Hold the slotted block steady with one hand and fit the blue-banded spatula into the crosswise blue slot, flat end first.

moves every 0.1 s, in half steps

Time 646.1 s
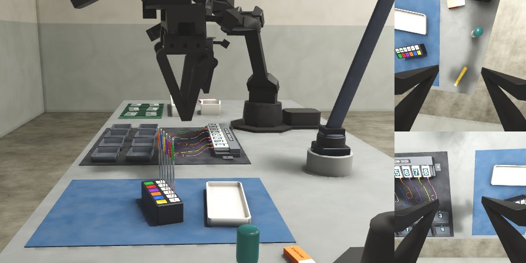C513 R501531474501600502505502400066 L492522362501600500505500400066

R500478500494500502500 L498492500500500504460
R498478498492496504500 L496492506500504504460
R496478496488490506500 L490494514500508504460
R490478490482480513500 L487496528500516504468
R482476485474472517500 L485500542500526502500
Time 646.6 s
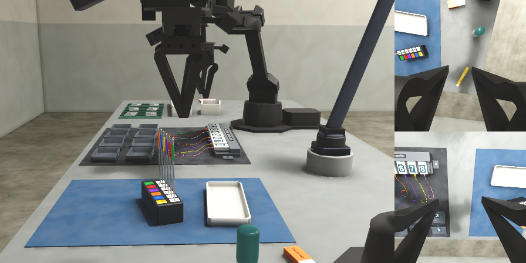C513 R500533472499600499512499401066 L492522364502600500500500400031

R475478479471464521500 L484502560500534504500
R473484475467462523500 L482504575500542504500
R469486475467460525500 L480506587500546506500
R467484475467460525500 L481506591500550506500
R467484473467460525500 L481504593502550504500
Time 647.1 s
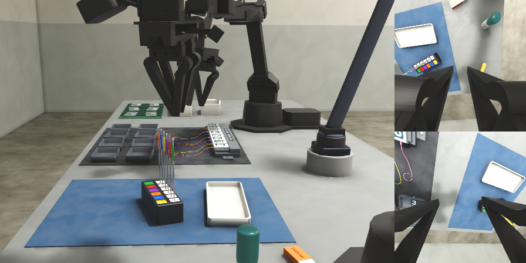C513 R495538467489598481541487410066 L490525379501600499470500405021

R469484473467460523500 L479500591502550504500
R471486471467460523500 L479500591502550504500
R471486471467460523500 L481502593502550506500
R471486471465460523500 L483502595502550506500
R473486471465460523500 L485500596502550504500
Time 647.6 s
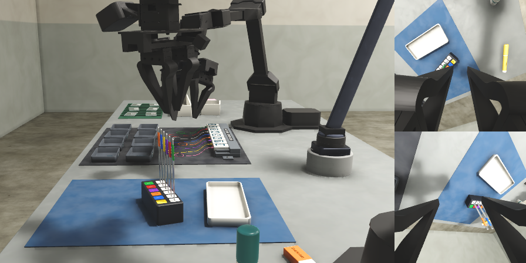C513 R490544461486591460568480430066 L487528397501600499439500421021

R471486471465460521500 L483500595502550504500
R471486469467462521500 L481500593502550504500
R469484467467462521500 L481500591502550504500
R469490467467462521500 L484500588502550504500
R469500465469462519500 L486500584502546502500
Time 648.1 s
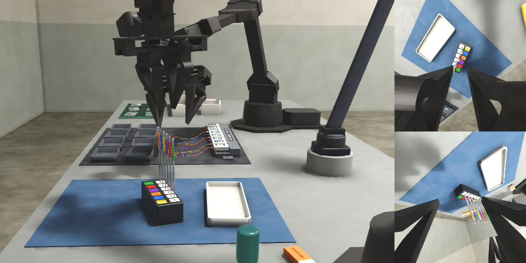C513 R485546455489579439589480459066 L484530414501600499415500447021

R469512467471462519500 L488500576500542502500
R469514469472464517500 L490500562502532502500
R471512469472464517500 L491496546502524504500
R471508469472464515500 L491492532502516504500
R469500467468464517500 L493490520
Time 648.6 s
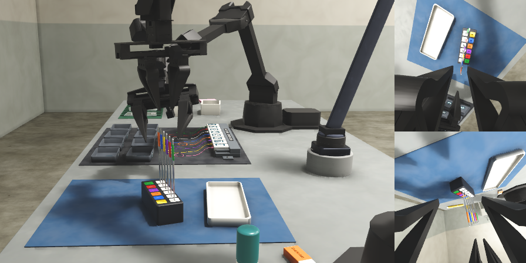C513 R481552450499568427598487487066 L483532424501600499407500464021

R469498467468462517500
R471500469468462517500
R473498471472466513500
R479492473476472511500
R485486478482482507500
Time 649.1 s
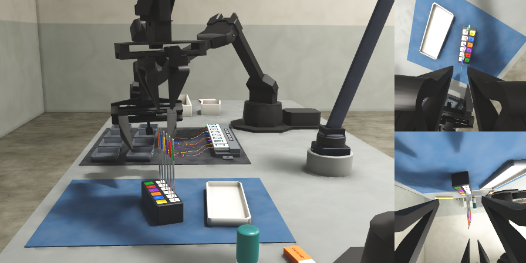C513 R476557445514555418599499516066 L482532425501600498406500465021

R492480484488490504500
hold
hold
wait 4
R498484486 L498500504502504502500
R501496476496498504500 L500512506500508502500
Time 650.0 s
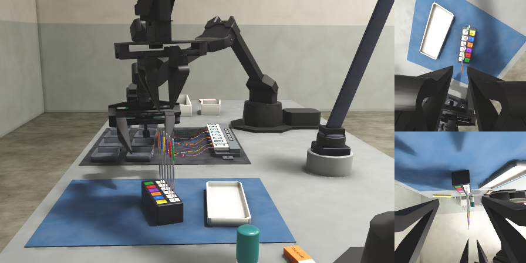C513 R476557444516553417598499518066 L482532425501600499406500466021

R505512464 L498528508500512504500
R509526452498496504500 L498540510500514504500
R510532444498496504500 L496544510500512504500
R510530438 L494544508
R508520440 L494540504
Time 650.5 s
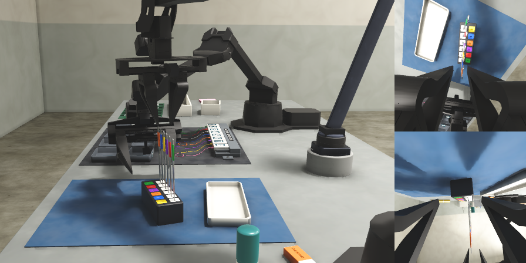C513 R477566436517554418598500520066 L482540426499600498404499473021

R508512444 L496536502
R507502454 L498528502
R505494464 L498518500
R503486476 L496508500
hold
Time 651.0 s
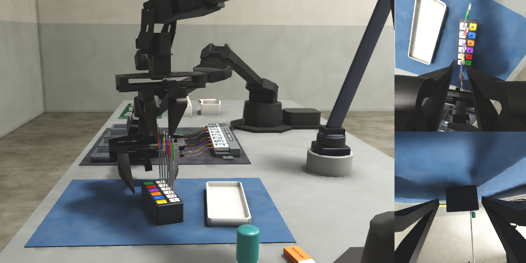C513 R479572429517555418598500520066 L481546426499600498404499473021

R498476490496498502500
L498498500
hold
hold
hold
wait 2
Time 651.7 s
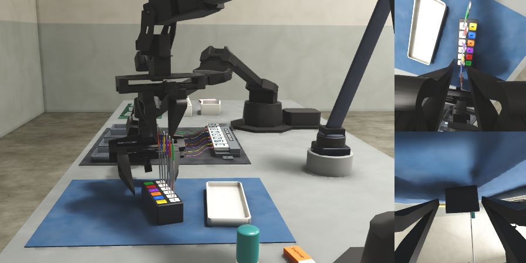C513 R479572428518555418598500521066 L481546426499600498404499473021

R500464496494500504494 L492492502502500502494
R502454498492500504500 L488488502
R502452498492500504494 L486488504502500502494
R498440494490502504494 L488484504504500504494
R496446490492502504500 L490486504504500504496
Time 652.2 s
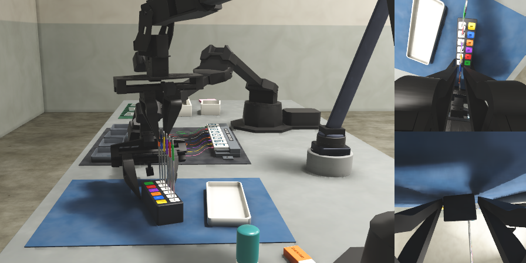C513 R480575430518555419598499521054 L481546426499600498404499473006

R496460490494502504494 L492486504504500504497
R496464492
R496464490494500502494 L494486502502498504497
hold
hold
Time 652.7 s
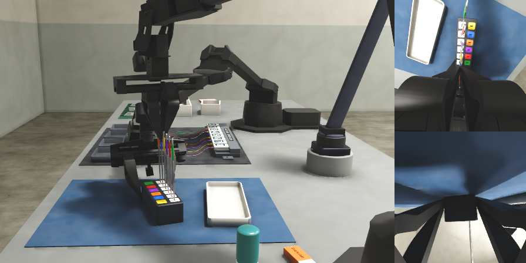C513 R480575430518556419598499521047 L481546427499600498404499473001

L494472504504500506500
R498464490494500502494 L494458504506500506500
L492444502506500508500
L492432502
L492422500
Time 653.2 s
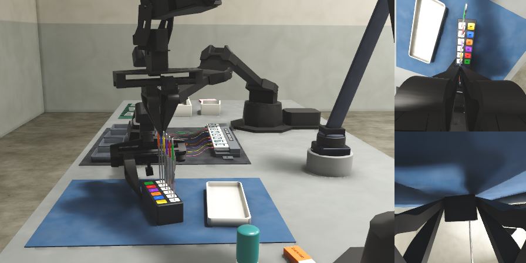C513 R480575430518556419598499521047 L480543427500600498404499473001

L494420500506502508500
L490426498506514506500
L488436498504528506500
L484448494504540506500
L484458492504546506500
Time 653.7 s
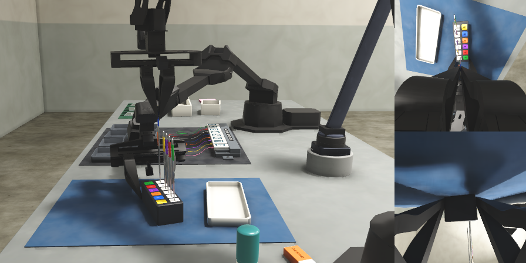C513 R480575430518556419598499521047 L479536426499600498401499486001

L486464486504550506500
L487466482504550506500
L489466480504550506500
L495466478504548506500
L499468476502550506500
